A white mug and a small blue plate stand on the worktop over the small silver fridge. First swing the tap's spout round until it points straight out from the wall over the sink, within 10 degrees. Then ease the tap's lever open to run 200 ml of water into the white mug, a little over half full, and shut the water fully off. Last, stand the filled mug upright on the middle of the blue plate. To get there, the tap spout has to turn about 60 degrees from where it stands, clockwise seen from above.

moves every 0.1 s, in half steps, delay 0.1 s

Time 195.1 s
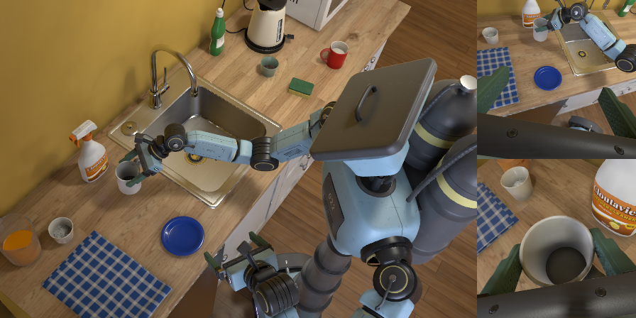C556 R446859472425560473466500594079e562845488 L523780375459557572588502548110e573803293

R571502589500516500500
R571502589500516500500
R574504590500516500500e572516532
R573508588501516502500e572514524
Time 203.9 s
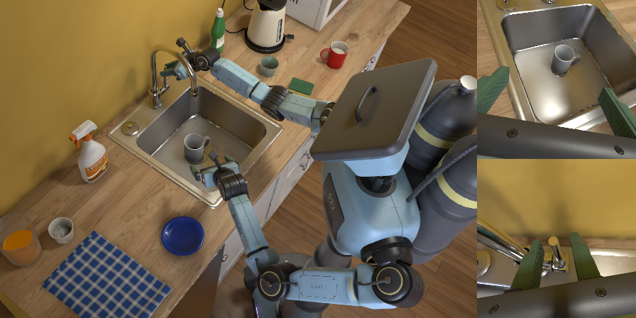C556 R464857583427562528535500594033e565824525 L510851478469559575592500538110e561826371

hold
hold
R502500499500500500467
hold
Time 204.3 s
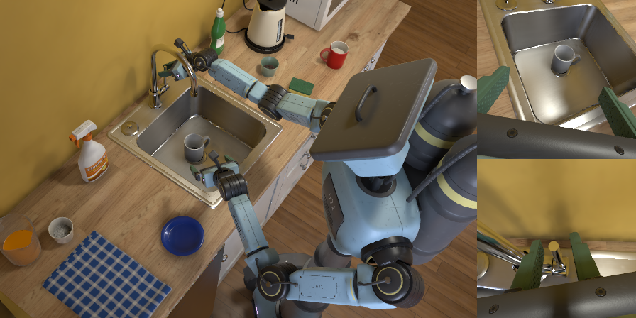C556 R463858583427562528535500594033e564824525 L510851478469559575592500538110e561826371

R500500500
hold
hold
hold
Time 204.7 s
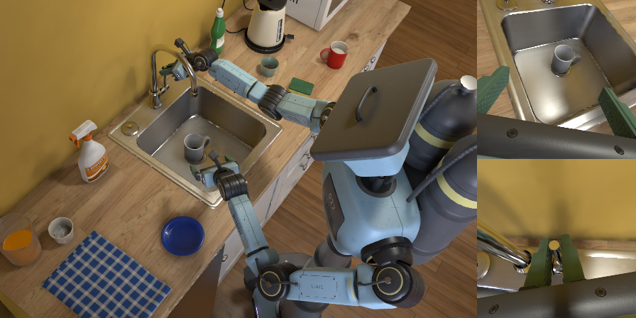C556 R463858583426562527535501594013e564823525 L510851478469559575593500538110e561826371

hold
hold
R500500504
hold
hold
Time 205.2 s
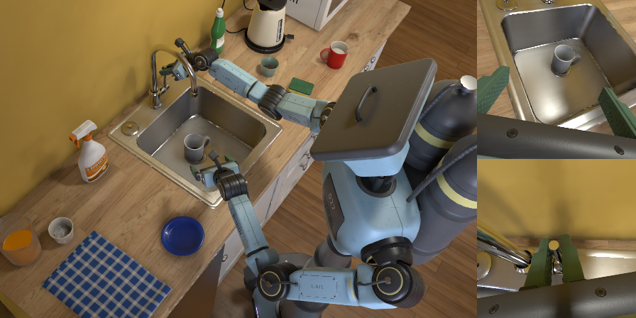C556 R463858583426562526535502594012e564823525 L510851478469559575593500538110e561826371

R504500503509500504500
R506500499516500512500
R511500496520502521500e539548479 L501500502
R515500494524502523500
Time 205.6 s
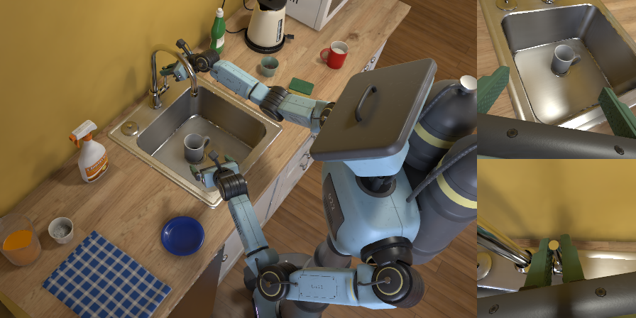C556 R464857582422556528534500594012e569829523 L510851478469559575593500538110e561826371

R515500494524502523500
R513502495522502520500
R511502499517502514500
hold
